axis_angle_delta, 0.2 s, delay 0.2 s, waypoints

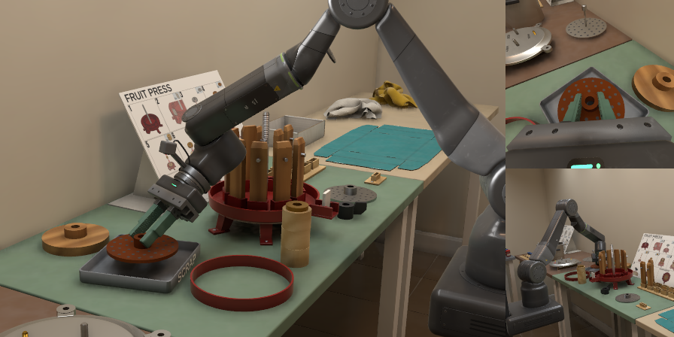R 656 307 63, 33 72 -62, 91 -41 0, 29. Base. Camera -51 1274 542, 43 -86 -28, -89 -45 2

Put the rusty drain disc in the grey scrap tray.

position: 0.0 -0.1 -0.6; rotation: 0.20 0.57 0.80 0.7; gripper: 0.0
base: 0.0 0.0 0.0
